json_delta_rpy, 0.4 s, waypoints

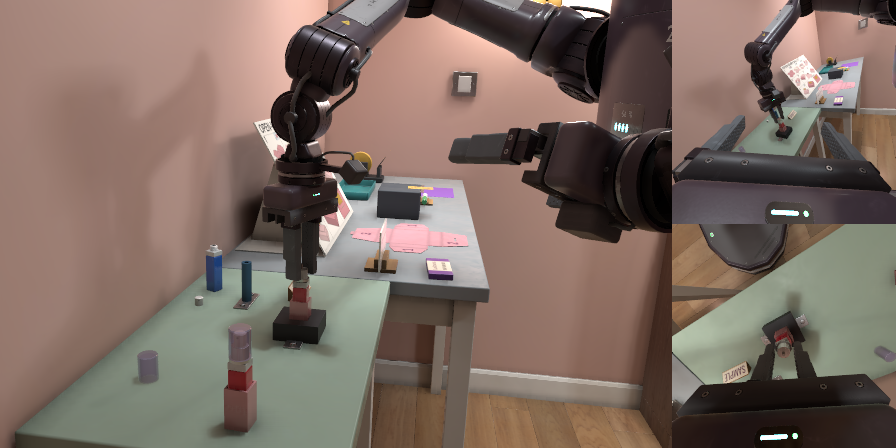R 502 -178 98, -1 0 -100, 66 75 -1, 27. L 342 119 278, 29 -95 -13, -90 -22 -37, 110. Base. Camera 579 622 359, -15 -96 -24, -99 15 3

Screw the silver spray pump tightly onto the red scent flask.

{"right": {"position": {"x": -0.1, "y": -0.3, "z": 0.4}, "rotation": {"roll": 0.4, "pitch": 0.0, "yaw": -2.0}, "grip": 0.12}, "left": {"position": {"x": 0.0, "y": -0.1, "z": 0.0}}, "base": {"forward": -0.2, "left": 0.0, "turn_left": 0.0}}
